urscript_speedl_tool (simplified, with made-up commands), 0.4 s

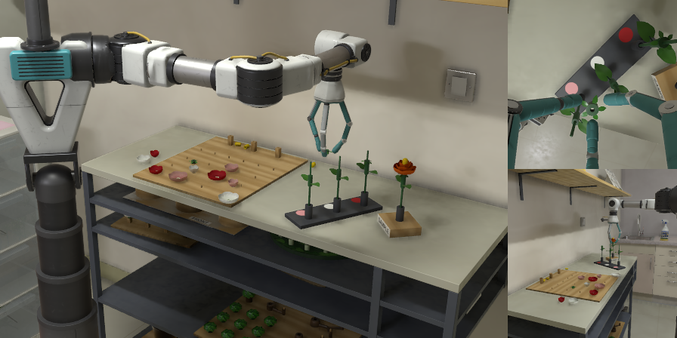R 207 725 1871, 0 100 1, 68 1 -73, 32, tips 0 -22 199, 20 12 199, -19 11 199. Base. Camera 927, 0 39 92, 100 -1 0

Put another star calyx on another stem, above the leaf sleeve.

speedl(in_tool([0.010, 0.023, -0.010, 0.00, 0.00, 0.00]), a=5)
rq_move(212)
set_thumb([0.000, 0.000, 0.000])
set_index([0.000, 0.000, 0.000])
set_middle([0.000, 0.000, 0.000])
set_base([0.000, 0.000, 0.000])
